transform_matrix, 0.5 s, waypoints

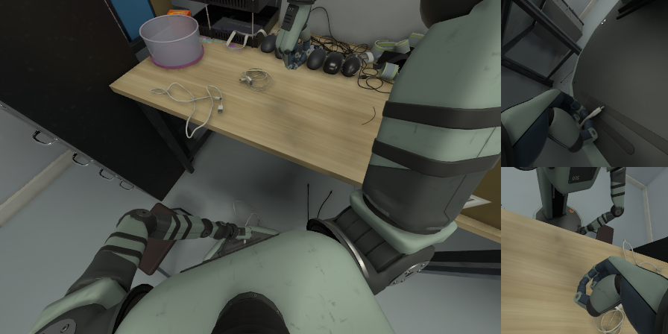R 477 -284 885, -3 -51 -86, -23 84 -49, 0, tips 14 34 91, 16 43 92, 5 37 58, -9 34 52. L 208 -30 249, 1 -3 -100, 28 96 -3, 0, tips 14 -29 90, 16 -45 92, 5 -36 62, -8 -34 56. Camera 115 -22 1132, 45 -16 -88, -33 -94 0
right matrix: -0.972 -0.232 -0.032 0.477 -0.183 0.838 -0.514 -0.284 0.146 -0.493 -0.857 0.885; gripper: 0.000; thumb: 0.014 0.034 0.091; index: 0.016 0.043 0.092; middle: 0.005 0.037 0.058; ring: -0.009 0.034 0.052
left matrix: -0.960 0.281 0.006 0.208 0.280 0.959 -0.031 -0.030 -0.014 -0.028 -0.999 0.249; gripper: 0.000; thumb: 0.014 -0.029 0.090; index: 0.016 -0.045 0.092; middle: 0.005 -0.036 0.062; ring: -0.008 -0.034 0.056

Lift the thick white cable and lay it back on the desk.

right matrix: -0.972 -0.232 -0.032 0.477 -0.183 0.838 -0.514 -0.284 0.146 -0.494 -0.857 0.885; thumb: 0.015 0.035 0.090; index: 0.016 0.042 0.091; ring: -0.009 0.034 0.053
left thumb: 0.016 -0.037 0.087; index: 0.018 -0.037 0.088; middle: 0.006 -0.036 0.062; ring: -0.008 -0.034 0.054
